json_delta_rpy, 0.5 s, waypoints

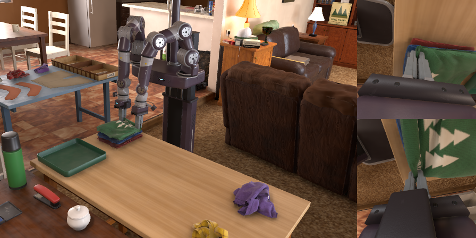R 341 -74 865, 9 1 -100, 100 -1 9, 8. L 354 69 867, 12 -1 -99, 99 -1 12, 7. Base. Camera 1685 1279 1711, -75 -52 -40, -59 81 5

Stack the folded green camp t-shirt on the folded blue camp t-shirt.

{"right": {"position": {"x": -3.8, "y": -1.3, "z": 5.2}, "rotation": {"roll": -0.7, "pitch": 0.7, "yaw": 0.5}, "grip": 0.08}, "left": {"position": {"x": -5.5, "y": 2.7, "z": 3.1}, "rotation": {"roll": 0.2, "pitch": 1.2, "yaw": 0.0}, "grip": 0.04}, "base": {"forward": 0.7, "left": 0.4, "turn_left": 0.0}}
